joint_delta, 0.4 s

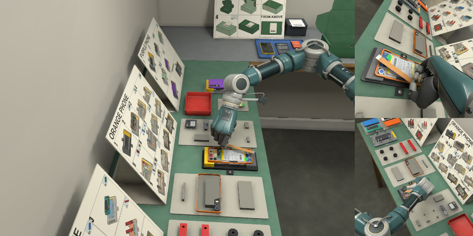R joints 101 50 -106 97 124 -53 -52, 533 -95 37, 5 2 -100, 8 100 3, 1, tips 18 34 106, 18 57 108, 6 43 66, -10 40 58, -21 40 53. Torso joints 558. Base. Camera 378 825 833, 27 -76 -59, -94 -33 -2

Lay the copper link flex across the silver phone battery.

R607624383652299617872499t501508496i501492496m500501497r500501498l500501499
